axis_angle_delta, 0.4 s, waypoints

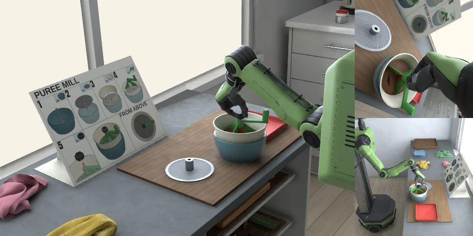R 585 -412 148, -22 -48 -85, 97 -4 -23, 14, tips 16 27 124, 15 68 125, 7 45 63, -10 42 56. Base. Camera -189 808 764, 59 -70 -40, -78 -62 -5

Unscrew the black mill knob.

position: -0.1 0.1 0.0; rotation: -0.53 -0.02 0.85 18.3; gripper: 0.0; thumb: 0.1 2.0 -0.6; index: 0.3 -1.8 -0.5; middle: 0.0 0.0 0.0; ring: 0.0 0.0 0.0
base: 0.0 0.0 0.0
